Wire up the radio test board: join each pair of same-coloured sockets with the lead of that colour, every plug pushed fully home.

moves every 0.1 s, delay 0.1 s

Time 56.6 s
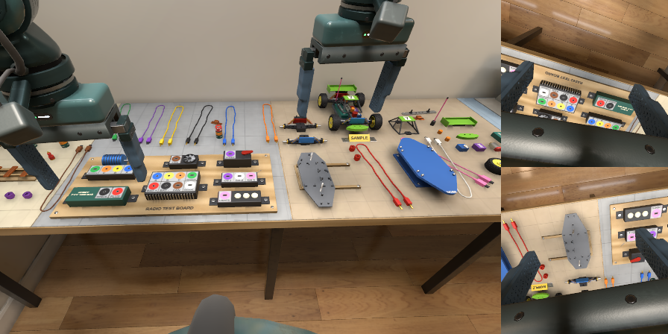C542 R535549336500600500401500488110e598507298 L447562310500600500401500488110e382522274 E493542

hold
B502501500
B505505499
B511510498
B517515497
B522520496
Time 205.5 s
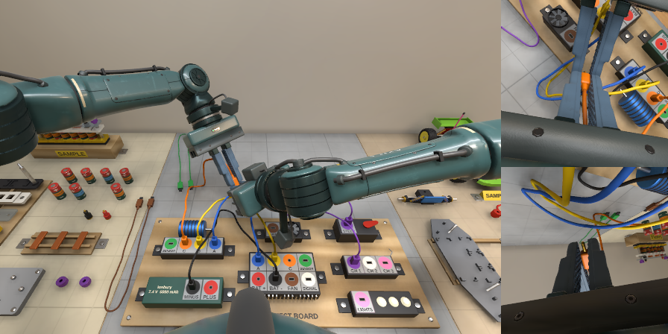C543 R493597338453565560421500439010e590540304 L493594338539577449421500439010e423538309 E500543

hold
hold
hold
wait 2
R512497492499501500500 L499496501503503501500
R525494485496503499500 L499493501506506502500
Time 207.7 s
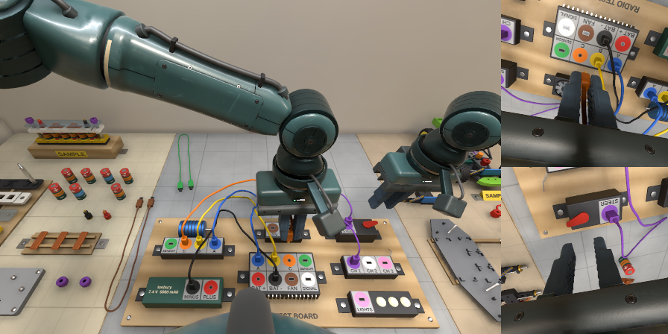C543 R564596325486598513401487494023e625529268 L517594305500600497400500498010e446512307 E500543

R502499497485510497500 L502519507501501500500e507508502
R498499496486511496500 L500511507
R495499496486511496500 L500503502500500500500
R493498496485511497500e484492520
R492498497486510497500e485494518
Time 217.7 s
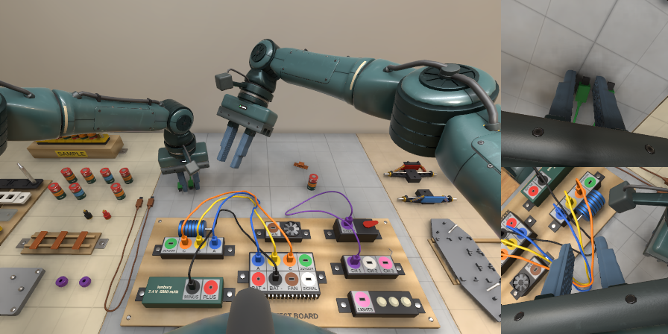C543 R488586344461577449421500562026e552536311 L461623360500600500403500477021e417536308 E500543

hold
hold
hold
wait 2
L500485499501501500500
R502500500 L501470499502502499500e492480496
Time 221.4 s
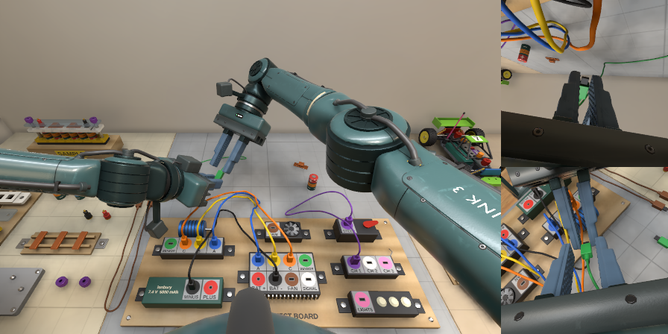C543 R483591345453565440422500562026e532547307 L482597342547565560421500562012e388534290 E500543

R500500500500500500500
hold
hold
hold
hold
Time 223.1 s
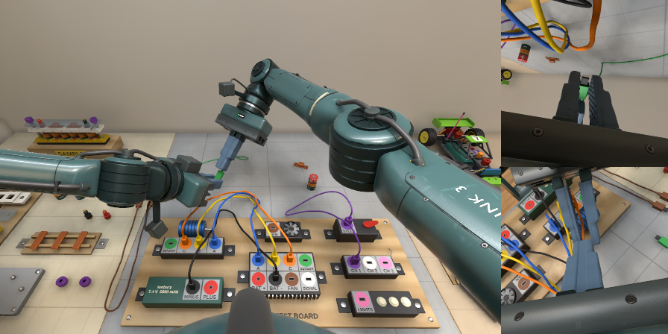C543 R484590345453565440422500562000e535546308 L482597342547565560421500562012e388534290 E500543

hold
hold
hold
hold
hold
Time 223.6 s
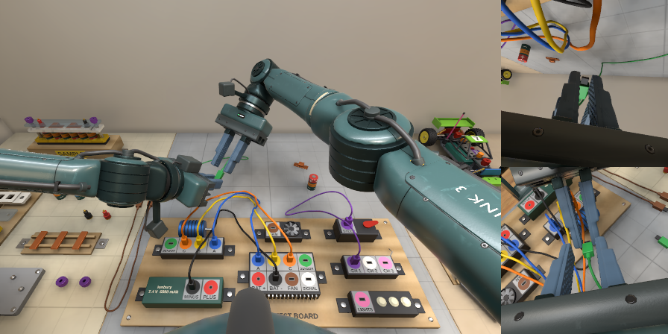C543 R484590345453565440422500562026e535546308 L482597342547565560421500562012e388534290 E500543

R500499500
R499496500504500497500
R498492498507500494500
R499489496508500494500
R498490496508500494500
R499493498506500496500
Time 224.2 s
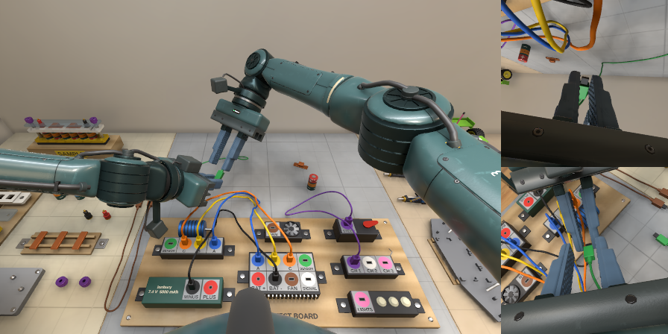C543 R483587344457572446421500562026e545540311 L482597342547565560421500562012e388534290 E500543

hold
hold
hold
R500497494502500498500 L501497495503500498500
R501494488505500496500 L503493490506500496500
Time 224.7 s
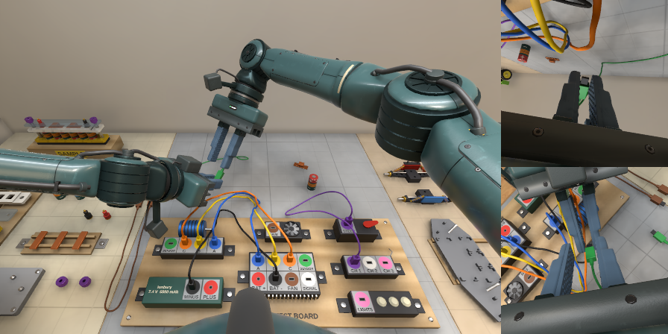C543 R483585344460577450422500562026e548537311 L482597342547565560421500562012e388534290 E500543

R501492487506500495500e519488500 L503493489506500495500
R501494489505500496500 L503495491504500496500
R500497494 L502497495502500498500
hold
L500500500
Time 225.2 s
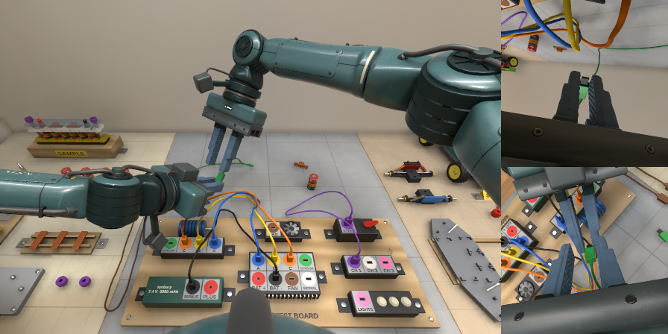C543 R483582338465583456422500562026e556531311 L483594338551556565421500562012e385539287 E500543

R500500500
hold
R501504501497500503500
R503509503492500506500
R503513504490500507500
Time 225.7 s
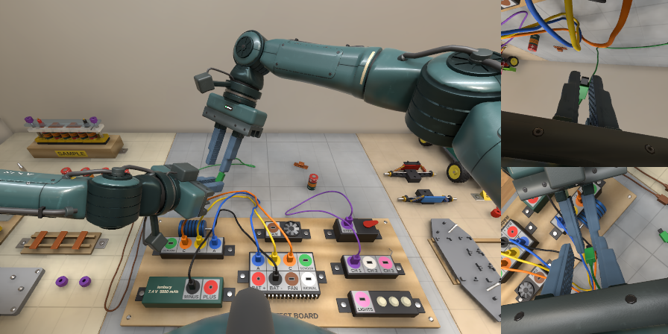C543 R483583339464582455421500562026e556533311 L483594337551556565421500562012e385539287 E500543

R502515504491500507500
R502514502494500505500
R501512501497500503500
R500507500
R499503499
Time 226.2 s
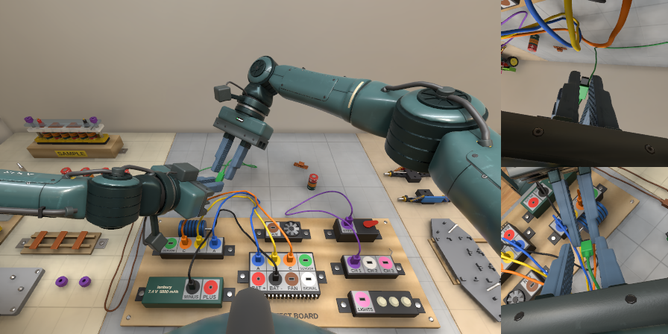C543 R485590340456571445422500562026e554543311 L483594337551556565421500562012e385539287 E500543

hold
hold
R500500500500500500474
hold
hold
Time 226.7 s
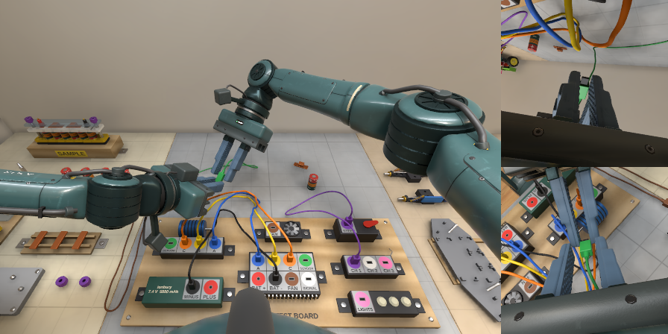C543 R484591340456570444422500562022e554543311 L483594337551556565421500562012e385539287 E500543

hold
hold
hold
L499500500500500500513
hold
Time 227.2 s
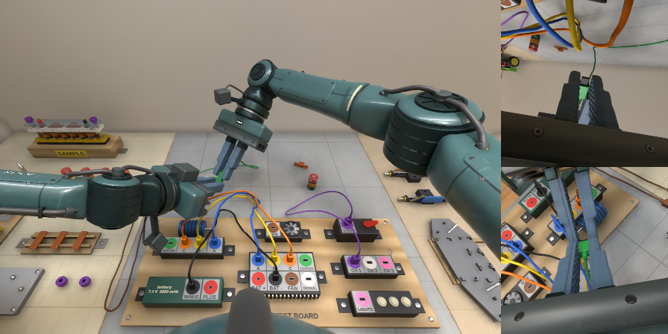C543 R484591340456570445422499562012e554543311 L483594337551556565422500562012e385539287 E500543

L500500500
hold
hold
hold
R506498505503497499500 L490498495498499502500
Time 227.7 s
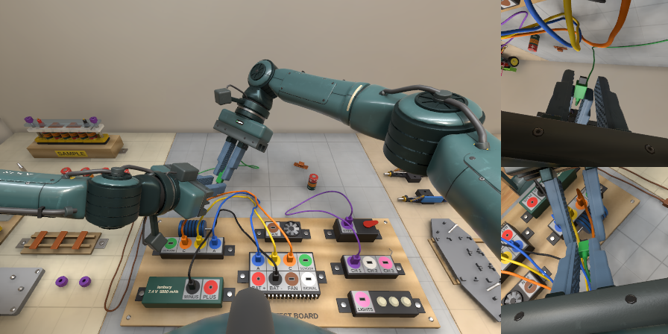C543 R485591340456570444422500562012e554543311 L483594337551556565422500562025e385539287 E500543

R512497509506494497500 L480497491494499504500
R513498506510492496500 L476499498490499507500
R511501501512490496500 L477503507486499509500e504465499
R510502499513490496500 L478504514485498511500e508465504
R508502497513489495500 L478503516485498511496e511474506
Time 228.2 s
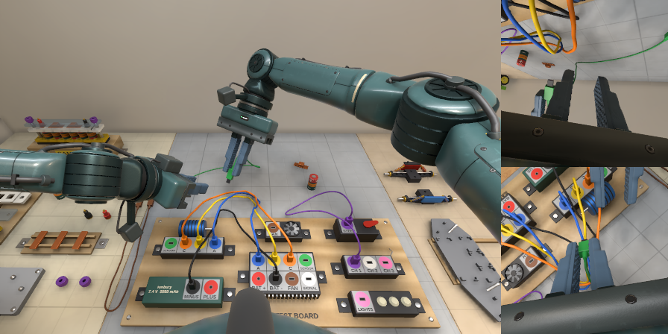C543 R490590342467581451414495550012e555539311 L472594338542572555420501560025e382529283 E500543

R507502497513489495500 L479503516484498510500e512482508
R507503497513489496500 L479503516484498510500
R508503497513489496500e510483498 L480503515484498511500
R507502497513489495500 L480503514484498511500
R506502497513490495500 L479503514485498511500
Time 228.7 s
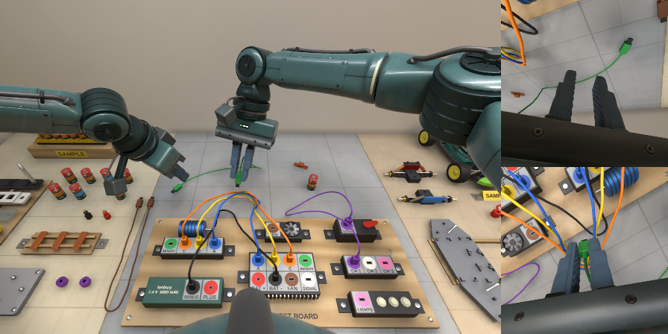C543 R494592340484594469405493529012e560531311 L460596347523592532418501557021e389519287 E500543

R506502497513490496500 L479505514485498510500
R506501497513489496500 L480509513484499510500
R506502497513489495500 L482513511485499510500
R506502497513489495500 L487516508489498508500
R506501497512490496500 L493518504493499506500
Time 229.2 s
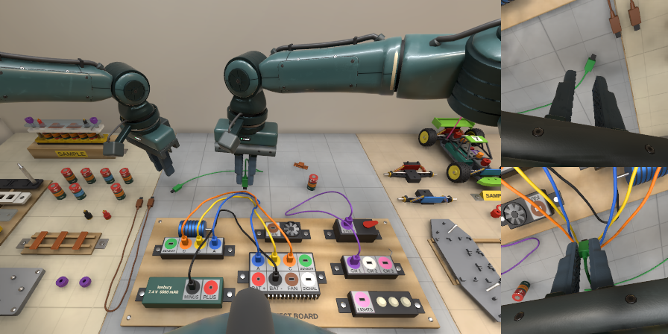C543 R497593338497600492400497508012e564524310 L450601354504600505416501554021e400520297 E500543

R503500498507494498500 L496512501496500504500
hold
R500500500
L500500500
hold
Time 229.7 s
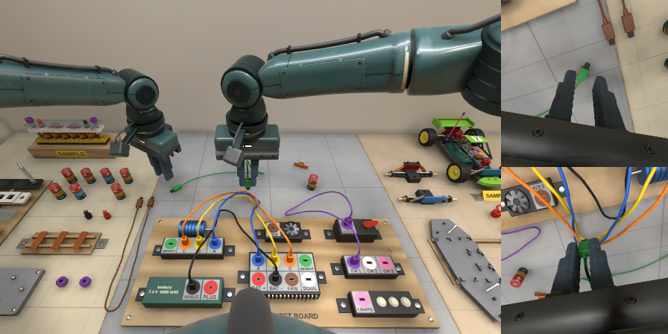C543 R499593338500600500400500500012e565521309 L449605355500600499416500554021e404523300 E500543

L500502501
L500512503500505500500
L500525505500511500500e507511506
L500532506500513500500
L500532506500512500500
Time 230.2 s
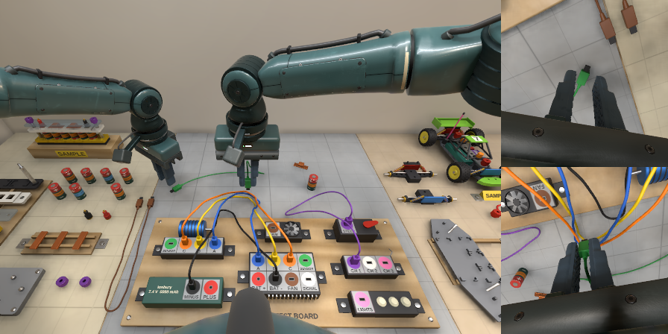C543 R499593338500600500400500500012e565521309 L449610356500600499420500560021e406526301 E500543

L500526504501508500500
L499519502
L500511500
L500505500500500500500
hold
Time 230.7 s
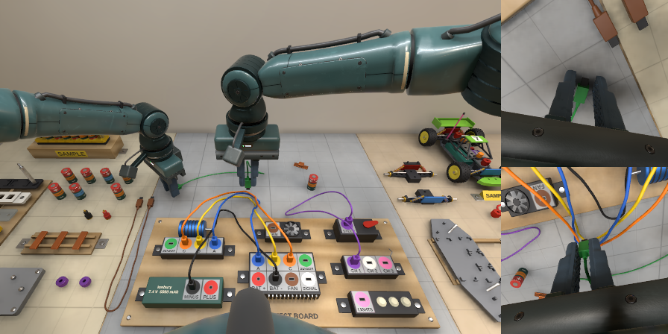C543 R499593338499600500400499500012e565521309 L449623358500600500428500569021e408534304 E500543

hold
L500500499500500500479
hold
hold
hold
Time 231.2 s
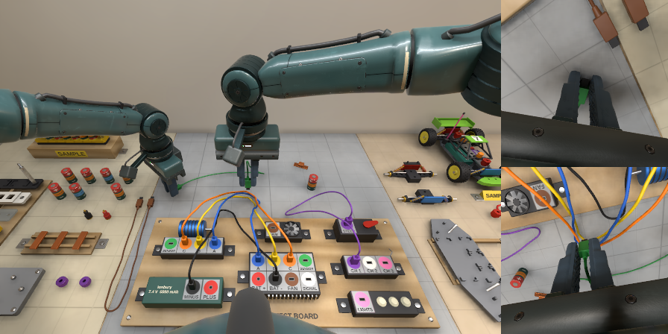C543 R499593338499600500400499500012e565521309 L449623357500600500428500570012e408534304 E500543

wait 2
R509499489501500499500 L501486500
R519498477e521489494 L502471500501500499500
R527497469e531486490 L507459497504499496500e487475490
R531497464e535488488 L511457495507499493500e482474485
R532497461499500500500e537490486 L518466492510499491500
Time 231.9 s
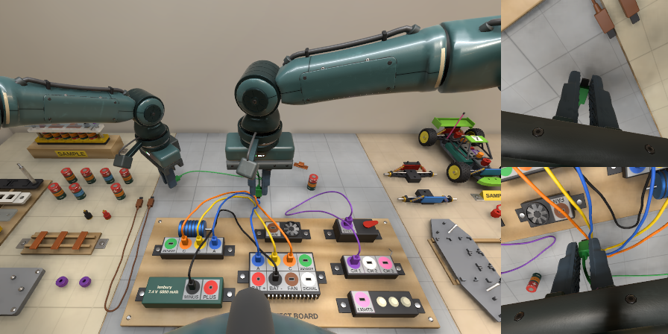C543 R504593331500600501400500500012e574517306 L449615357501600502428500569012e405527301 E500543

R531497460e535491484 L523478488512498489500
R530498460e532493483 L525486486514498488500
R528502461e529496484 L526490486514498488500
R522514470 L527492485513498488500
R514525482 L527494485513498489500
